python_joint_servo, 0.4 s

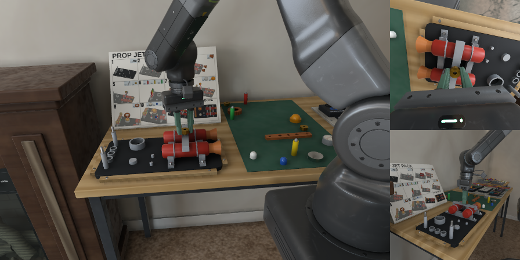R joints -43 42 94 0 44 -148, 445 272 887, 0 0 -100, -20 98 0, 24. Torso joints 470. Camera -235 312 1229, 89 -9 -45, -13 -99 -4
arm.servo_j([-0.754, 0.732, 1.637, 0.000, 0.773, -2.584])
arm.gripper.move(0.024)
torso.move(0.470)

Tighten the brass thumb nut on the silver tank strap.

arm.servo_j([-0.753, 0.733, 1.634, 0.002, 0.776, -1.690])
arm.gripper.move(0.000)
